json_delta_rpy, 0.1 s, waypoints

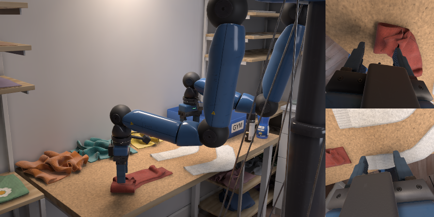R 428 -46 142, 0 0 -100, -17 -99 0, 58. L 393 353 74, 2 -3 -100, 72 -70 4, 65. Base. Camera -494 1025 615, 69 -68 -26, -70 -72 1

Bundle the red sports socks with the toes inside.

{"right": {"position": {"x": -0.3, "y": 0.0, "z": -0.1}, "rotation": {"roll": -0.6, "pitch": 0.0, "yaw": 0.4}}, "left": {"position": {"x": 3.5, "y": 3.6, "z": -20.0}, "rotation": {"roll": -1.3, "pitch": -1.7, "yaw": 0.3}, "grip": 0.50}, "base": {"forward": 0.5, "left": 0.1, "turn_left": 0.0}}
